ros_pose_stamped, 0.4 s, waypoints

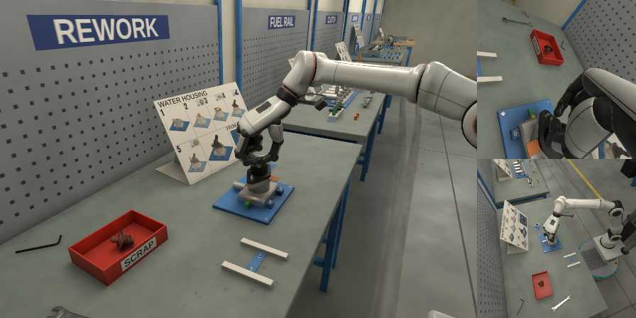R 673 -111 1014, 4 -6 -100, 74 67 -1, 0, tips 24 52 155, 26 79 157, 9 63 91, -14 60 81, -31 59 74. Base. Camera 349 588 1396, 44 -79 -43, -88 -48 0
pose: {position: {x: 0.6726, y: -0.1114, z: 1.0142}, orientation: {x: 0.408, y: 0.912, z: -0.017, w: 0.031}}
gripper: {position: 0.0000}
thumb: {thumb_x: 0.0245, thumb_y: 0.0518, thumb_z: 0.1547}
index: {index_x: 0.0259, index_y: 0.0794, index_z: 0.1566}
middle: {middle_x: 0.0093, middle_y: 0.0628, middle_z: 0.0914}
ring: {ring_x: -0.0140, ring_y: 0.0602, ring_z: 0.0813}
little: {little_x: -0.0307, little_y: 0.0586, little_z: 0.0740}
base: {forward: 0.0000, left: 0.0000, turn_left: 0.000}

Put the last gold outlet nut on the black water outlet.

pose: {position: {x: 0.6768, y: -0.1071, z: 1.0106}, orientation: {x: 0.408, y: 0.912, z: -0.018, w: 0.033}}
thumb: {thumb_x: 0.0251, thumb_y: 0.0556, thumb_z: 0.1531}
index: {index_x: 0.0263, index_y: 0.0755, index_z: 0.1547}
ring: {ring_x: -0.0142, ring_y: 0.0605, ring_z: 0.0810}
little: {little_x: -0.0296, little_y: 0.0576, little_z: 0.0748}
base: {forward: 0.0000, left: -0.0001, turn_left: 0.000}
